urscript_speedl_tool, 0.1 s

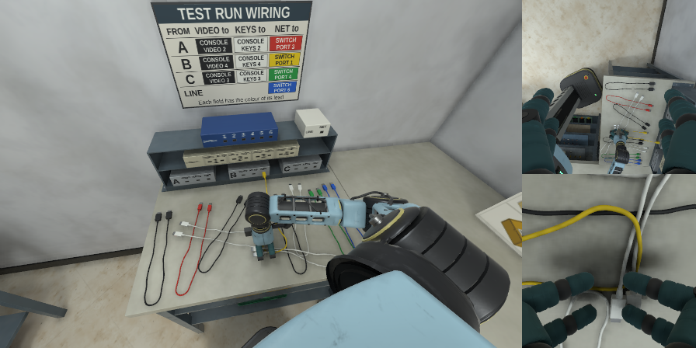R 13 639 292, 9 100 1, 14 -1 -99, 24, tips 19 -20 109, 19 20 109, -19 20 109, -19 -20 109. L -494 74 99, 0 100 0, -22 0 97, 112, tips 19 66 131, 19 -66 131, -19 -66 131, -19 66 131. Base. Head -38 45. Camera 648, 0 71 71, 100 0 0

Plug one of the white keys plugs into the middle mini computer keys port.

speedl(in_tool([0.000, 0.010, 0.016, 0.00, 0.00, 0.00]), a=5) # right
rq_move(200) # right
set_thumb([0.000, 0.000, 0.000]) # right
set_index([0.000, 0.000, 0.000]) # right
set_middle([0.000, 0.000, 0.000]) # right
set_ring([0.000, 0.000, 0.000]) # right
speedl(in_tool([-0.002, -0.003, -0.002, 0.00, 0.00, 0.00]), a=5) # left
rq_move(0) # left
set_thumb([0.000, 0.000, 0.000]) # left
set_index([0.000, 0.000, 0.000]) # left
set_middle([0.000, 0.000, 0.000]) # left
set_ring([0.000, 0.000, 0.000]) # left
set_base([0.000, 0.000, 0.00])
set_head([0.00, 0.00])
